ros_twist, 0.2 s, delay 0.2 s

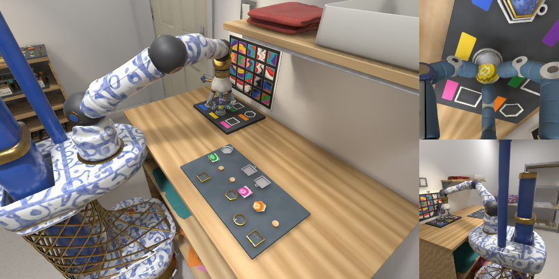R 577 -26 43, 0 0 -100, 100 -8 0, 26, tips 0 -24 133, 18 9 133, -17 9 133. Base. Camera 66 -732 556, 42 66 -63, 84 -55 -2

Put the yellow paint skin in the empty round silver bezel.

twist: {linear: {x: 0.004, y: 0.000, z: -0.026}, angular: {x: 0.00, y: 0.00, z: 0.00}}
gripper: {position: 0.012}
thumb: {thumb_x: 0.000, thumb_y: 0.000, thumb_z: 0.000}
index: {index_x: 0.000, index_y: 0.000, index_z: 0.000}
middle: {middle_x: 0.000, middle_y: 0.000, middle_z: 0.000}
cmd_vel: {linear: {x: 0.000, y: 0.000}, angular: {z: 0.00}}
